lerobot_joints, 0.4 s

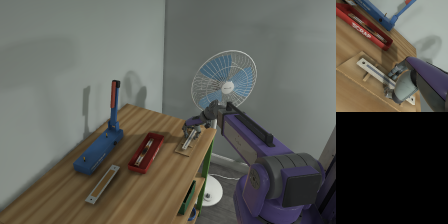R joints 77 78 55 36 -60 -69, 294 -536 28, 0 0 -100, 93 -36 0, 30, tips 15 25 122, 24 70 123, 6 70 123, -9 31 78, -18 32 71. Torso joints 646. Base. Camera 385 493 860, 3 -83 -56, -100 -6 4
{"j1.pos": 77.0, "j2.pos": 77.5, "j3.pos": 55.4, "j4.pos": 36.2, "j5.pos": -59.7, "j6.pos": -69.4, "grip.pos": 33, "thumb_x.pos": 15.0, "thumb_y.pos": 25.0, "thumb_z.pos": 121.9, "index_x.pos": 23.5, "index_y.pos": 70.4, "index_z.pos": 122.8, "middle_x.pos": 6.4, "middle_y.pos": 70.4, "middle_z.pos": 122.6, "ring_x.pos": -8.5, "ring_y.pos": 31.2, "ring_z.pos": 78.4, "little_x.pos": -18.4, "little_y.pos": 31.9, "little_z.pos": 70.6, "t1.pos": 645.6, "forward.pos": 0.0, "left.pos": 0.0, "turn_left.pos": 0.0}

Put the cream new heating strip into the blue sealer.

{"j1.pos": 77.0, "j2.pos": 77.6, "j3.pos": 55.3, "j4.pos": 36.2, "j5.pos": -59.7, "j6.pos": -69.4, "grip.pos": 2, "thumb_x.pos": 15.0, "thumb_y.pos": 35.2, "thumb_z.pos": 120.0, "index_x.pos": 23.6, "index_y.pos": 63.4, "index_z.pos": 122.0, "middle_x.pos": 6.4, "middle_y.pos": 63.3, "middle_z.pos": 121.7, "ring_x.pos": -9.4, "ring_y.pos": 31.1, "ring_z.pos": 77.8, "little_x.pos": -18.1, "little_y.pos": 32.1, "little_z.pos": 71.0, "t1.pos": 645.6, "forward.pos": -0.1, "left.pos": 0.1, "turn_left.pos": 0.0}
